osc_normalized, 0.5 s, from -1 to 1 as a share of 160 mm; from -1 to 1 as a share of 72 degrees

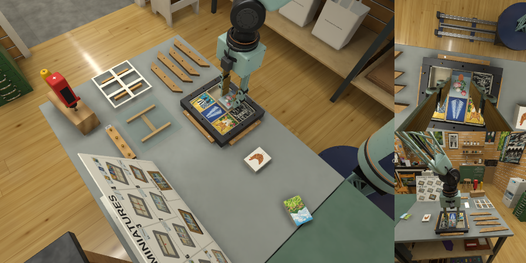R 522 -571 877, 0 0 -100, -1 100 0, 54. Base. Camera 976 -209 1583, -32 -39 -86, -78 62 1

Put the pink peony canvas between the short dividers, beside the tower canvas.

[0.003, -0.004, -0.036, 0.000, 0.000, 0.000, 0.46, 0.000, 0.000, 0.000]
